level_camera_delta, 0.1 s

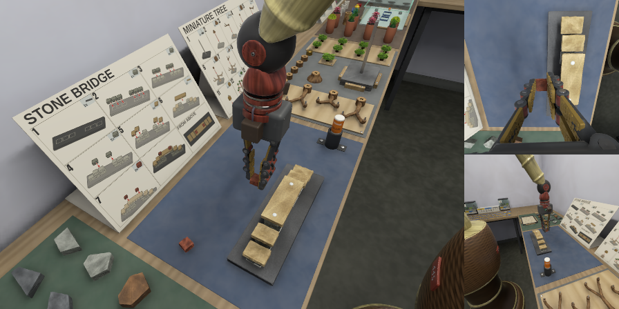R 38 440 392, -2 100 1, 88 2 -48, 21. Base. Camera 545, -3 70 72, 100 4 0

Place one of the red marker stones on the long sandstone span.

R520489453500502499494 B500500500
